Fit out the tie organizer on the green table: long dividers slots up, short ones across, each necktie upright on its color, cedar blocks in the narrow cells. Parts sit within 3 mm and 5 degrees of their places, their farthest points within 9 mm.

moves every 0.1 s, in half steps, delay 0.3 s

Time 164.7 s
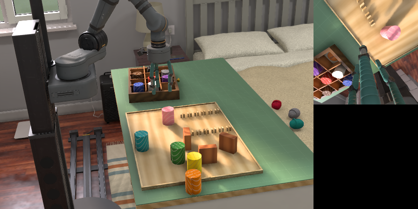C527 R495693658500600501525500403070e455581674

R515510429498512498500
R511514455498508500500
R507516476
R504510489
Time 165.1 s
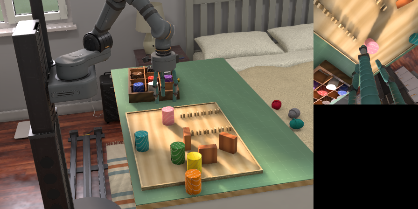C527 R499695637500600501512501401070e461584662

hold
R498500500
hold
hold
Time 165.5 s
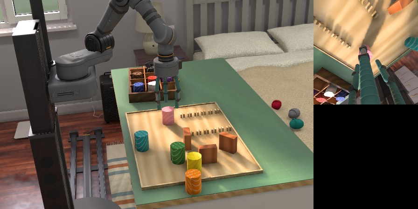C527 R500697632500600500510500400070e463586659

hold
R500516500
R502532500
R502536500500502498500
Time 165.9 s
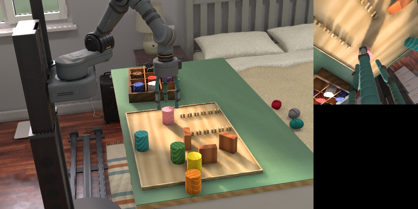C527 R500697632500600500510500400070e463586659

R502528500
R498514500
hold
hold
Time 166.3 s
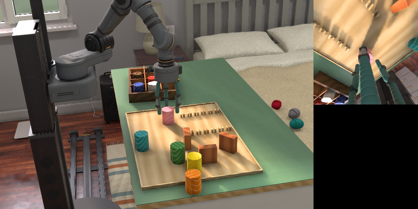C527 R500704632500600500509500400070e466589657

R500500500500500500471
hold
hold
hold
hold
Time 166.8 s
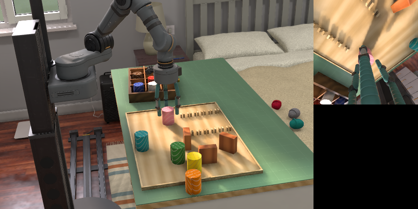C527 R500704632501600500509500400069e466589657

hold
hold
hold
hold
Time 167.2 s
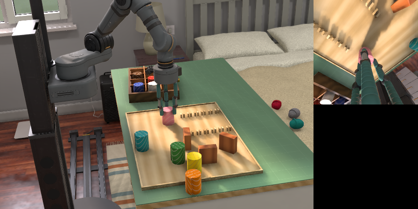C527 R500704632501600500509500400041e466589657

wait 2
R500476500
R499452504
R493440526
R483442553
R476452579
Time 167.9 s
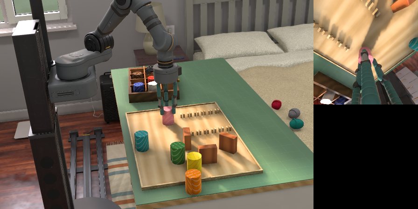C527 R500701632501600500509500400041e463586659

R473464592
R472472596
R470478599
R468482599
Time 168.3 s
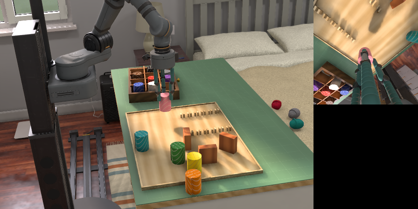C527 R496689645501600500509500400043e453579672

R469484601
R469488601
R470490600
R470490600
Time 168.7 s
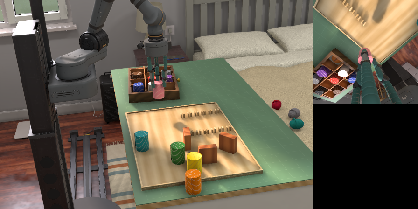C527 R490685667501600500509499400041e442575685

R469492601
R469494601
R470494600
R470496599
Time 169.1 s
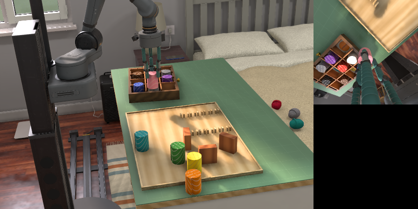C527 R483682689501600500509499400041e433574695

R470496600e474508540
R470498600
R469498601
R472500600
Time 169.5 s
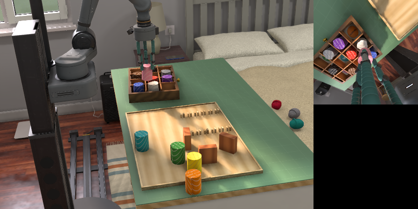C527 R477681712501600500509500400041e427575703

R472502600
R470502599
R471504594
R477506583
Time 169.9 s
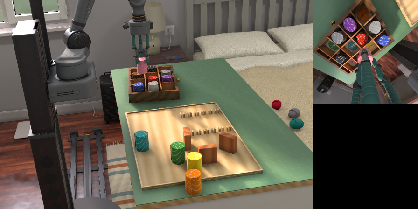C527 R470681734501600500509500400041e424577712

R481508565
R488514541
R494518522
hold
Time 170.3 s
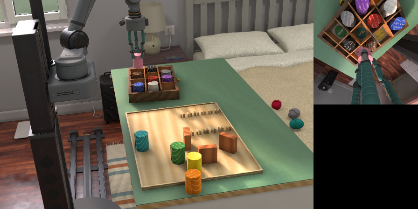C527 R464682754501600500509500400041e424580722

R500502502
hold
hold
hold
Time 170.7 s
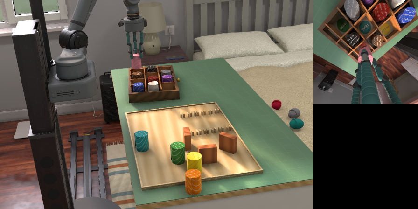C527 R463685759501600501509501400041e424581724

R502520502
R503542503
R502556502
R500560502
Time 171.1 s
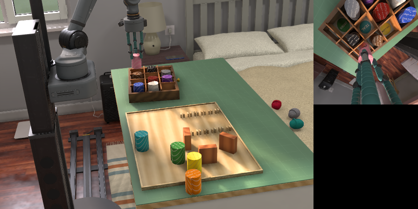C527 R463686759501600501509501400041e425582724

R500552500
R500538500
R500526500502500500500
R500518500502500500518
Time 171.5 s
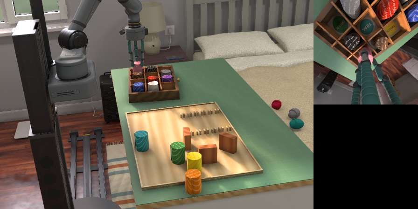C527 R463699759500600501509501400041e429587728

R500508500
hold
R500500500
hold
